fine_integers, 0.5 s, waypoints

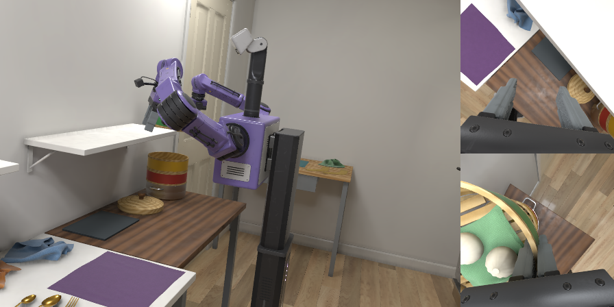R 456 -472 1195, 13 -12 -99, -75 -66 -2, 9. L 367 234 1249, 30 5 -95, 55 -82 13, 64. Base. Camera -310 1618 1457, 25 -95 -18, -96 -27 11
45636,-47229,119542,27997,-12783,2531,940,36693,23379,124894,29191,9163,4691,6442,0,0,0

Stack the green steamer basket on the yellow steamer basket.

46415,-46240,110714,27574,-13744,2572,22,36670,23432,124888,29188,9163,4695,6442,-3,0,-3
